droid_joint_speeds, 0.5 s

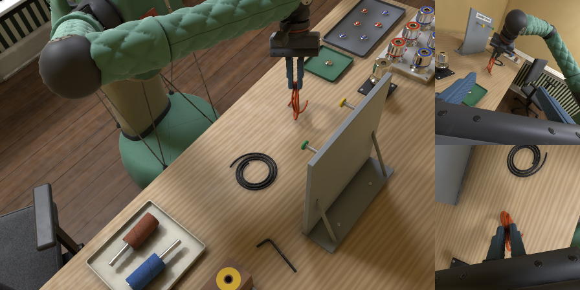R joints -54 146 67 110 -83 95 139, 732 -150 115, 22 -37 -90, -93 -35 -8, 11. L joints 40 36 -3 125 -71 72 -6, 622 186 198, 14 -98 -12, -97 -16 20, 110. Torso joints 448. Camera 1057 -813 878, -41 44 -80, 83 54 -13

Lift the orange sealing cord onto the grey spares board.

[0.18, -0.03, 0.03, -0.23, 0.12, 0.19, 0.31, 0.92, 0.00, 0.00, 0.00, 0.00, 0.00, 0.00, 0.00, 0.00, 0.000]
